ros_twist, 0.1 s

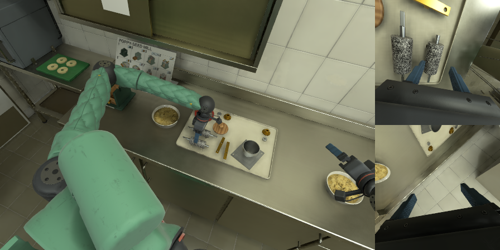R 604 -493 414, 80 34 -50, -6 87 49, 110. L 639 42 80, -25 -3 -97, -96 -14 26, 60. Base. Camera 35 -197 999, 55 28 -79, 51 -86 5

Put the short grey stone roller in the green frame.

right_twist: {linear: {x: 0.000, y: 0.000, z: 0.000}, angular: {x: 0.00, y: 0.00, z: 0.00}}
right_gripper: {position: 0.110}
left_twist: {linear: {x: 0.000, y: -0.005, z: -0.012}, angular: {x: 0.00, y: 0.00, z: 0.00}}
left_gripper: {position: 0.060}
cmd_vel: {linear: {x: 0.000, y: 0.000}, angular: {z: 0.00}}
